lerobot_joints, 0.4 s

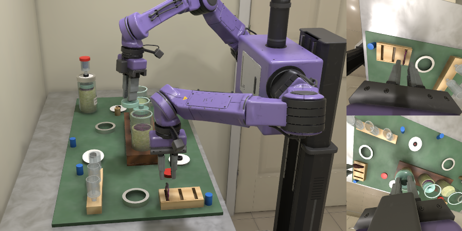R joints 140 -11 42 65 4 -86 40, 534 63 243, 9 5 -99, 48 -88 0, 18. L joints 130 70 49 115 -49 -99 -21, 449 317 109, 0 -1 -100, 100 -2 0, 21. Torso joints 677. Base. Camera 584 1337 735, -13 -91 -40, -99 14 1
{"right_j1.pos": 140.0, "right_j2.pos": -11.3, "right_j3.pos": 41.8, "right_j4.pos": 64.9, "right_j5.pos": 4.4, "right_j6.pos": -86.0, "right_j7.pos": 40.3, "right_grip.pos": 20, "left_j1.pos": 130.5, "left_j2.pos": 69.5, "left_j3.pos": 48.9, "left_j4.pos": 115.2, "left_j5.pos": -48.7, "left_j6.pos": -98.6, "left_j7.pos": -20.7, "left_grip.pos": 22, "t1.pos": 677.1, "forward.pos": 0.0, "left.pos": 0.0, "turn_left.pos": 0.0}

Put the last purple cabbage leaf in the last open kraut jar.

{"right_j1.pos": 146.0, "right_j2.pos": -7.2, "right_j3.pos": 42.0, "right_j4.pos": 79.0, "right_j5.pos": 1.7, "right_j6.pos": -77.7, "right_j7.pos": 39.3, "right_grip.pos": 13, "left_j1.pos": 127.2, "left_j2.pos": 69.1, "left_j3.pos": 47.7, "left_j4.pos": 115.2, "left_j5.pos": -53.1, "left_j6.pos": -93.7, "left_j7.pos": -22.3, "left_grip.pos": 22, "t1.pos": 677.1, "forward.pos": 0.1, "left.pos": 0.0, "turn_left.pos": 0.0}
